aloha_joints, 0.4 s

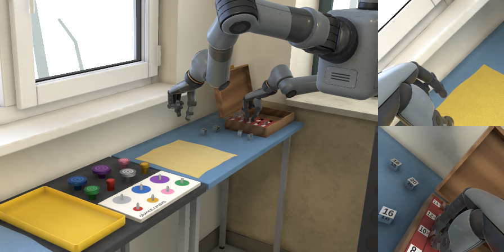R joints 20 50 -53 115 10 -61 61, 537 -142 59, 6 -1 -100, 99 14 6, 4, tips 17 33 124, 24 53 125, 6 54 124, -14 43 57. L joints 87 96 -121 129 27 -37 88, 520 292 159, 1 0 -100, -100 0 -1, 19, tips 16 -22 124, 26 -71 125, 6 -44 75, -13 -40 67. Torso joints 658. Base. Camera -543 1459 618, 63 -71 -30, -74 -67 3
[1.514, 1.667, -2.104, 2.258, 0.469, -0.642, 1.544, 0.19, 0.016, -0.022, 0.124, 0.026, -0.071, 0.125, 0.006, -0.044, 0.075, -0.013, -0.040, 0.067, 0.353, 0.871, -0.924, 2.000, 0.175, -1.065, 1.060, 0.05, 0.017, 0.033, 0.124, 0.024, 0.053, 0.125, 0.006, 0.054, 0.124, -0.014, 0.043, 0.057, 0.658, 0.000, 0.000, 0.000]

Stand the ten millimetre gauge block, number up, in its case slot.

[1.514, 1.667, -2.104, 2.257, 0.470, -0.641, 1.544, 0.19, 0.016, -0.022, 0.124, 0.026, -0.071, 0.125, 0.006, -0.044, 0.074, -0.013, -0.040, 0.067, 0.353, 0.871, -0.924, 1.999, 0.175, -1.064, 1.061, 0.11, 0.017, 0.029, 0.124, 0.024, 0.057, 0.125, 0.006, 0.057, 0.125, -0.014, 0.041, 0.057, 0.658, 0.000, 0.000, 0.000]
